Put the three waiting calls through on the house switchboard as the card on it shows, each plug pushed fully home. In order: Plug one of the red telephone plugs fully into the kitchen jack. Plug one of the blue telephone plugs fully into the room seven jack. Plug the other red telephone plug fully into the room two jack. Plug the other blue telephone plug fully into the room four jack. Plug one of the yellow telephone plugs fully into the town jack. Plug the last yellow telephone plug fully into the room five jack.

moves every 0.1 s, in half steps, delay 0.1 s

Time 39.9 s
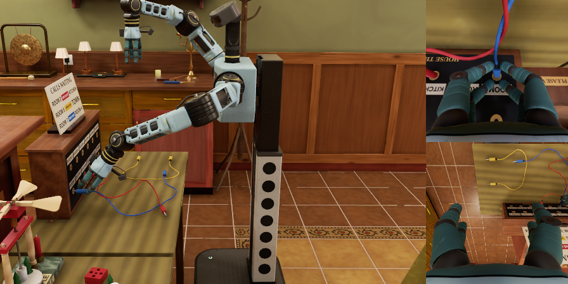C519 R416573727500600500501500400112t519434631i519566631m481566631r481434631e473539776 L389669608437578500500500400005t518511630i519490630m481491630r481508630e492594592

L484498501t500492496i500513494m500513494r500487494
L477498503m500512494e472494511
L475498502t500493497i500511495m500509496
L470500501i500512495m500510496
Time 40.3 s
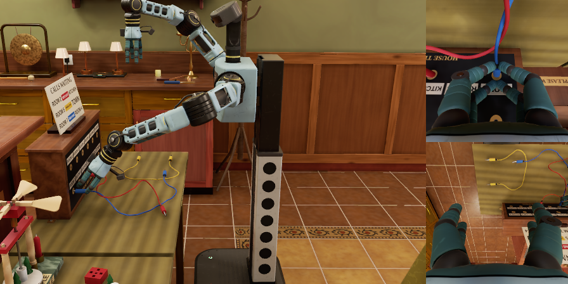C519 R417573727500600500501500400112t519434631i519566631m481566631r481434631e472540775 L386669608438578500500500400002t519509629i519491629m481494629r481505629e488594594

L473500501t500492497i500513494m500511495r500489494
L479500501r500489495
hold
hold
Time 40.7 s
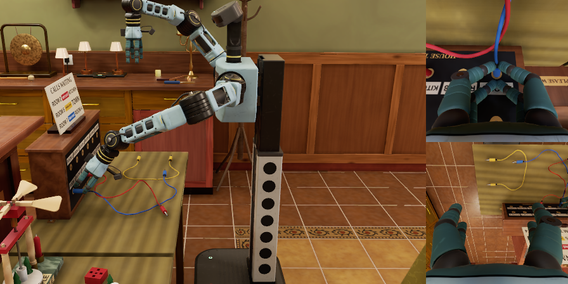C519 R418573728500600500501500400112t519434631i519566631m481566631r481434631e472540775 L385669608438579500500500400002t519509629i519491629m481494629r481505629e486594595

hold
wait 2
L493500501t500496499i500507498m500505498r500494498
L504500501t499500500i500499500m500501500r500500499
L504498501t500502500i500498500m500498500r500502500
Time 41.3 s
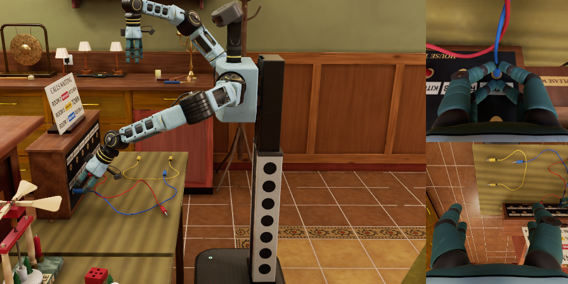C519 R417573728500600500501500400112t519434631i519566631m481566631r481434631e472540775 L385669608438579500500500400002t519509629i519491629m481494629r481506629e487594594

L506494503t500504500i500496500m500496500r500504500
L520482503500490503500t500508501i500492501m500491501r500509501
L541470502500476503500t500510502i500489502m500491501r500510501
L562462504500458500500t500507501i500493502m500492501r500509501
